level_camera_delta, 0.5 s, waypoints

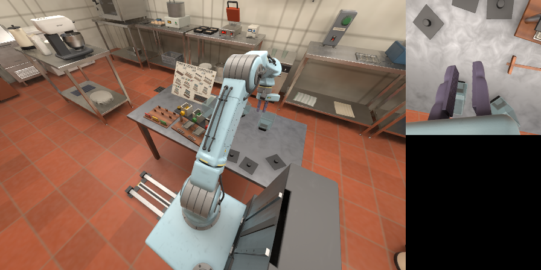R 305 466 579, -7 92 -38, -98 0 18, 20. Base. Camera 777, 0 76 65, 100 0 0

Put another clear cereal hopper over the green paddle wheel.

R570561544520440501500 B500500500
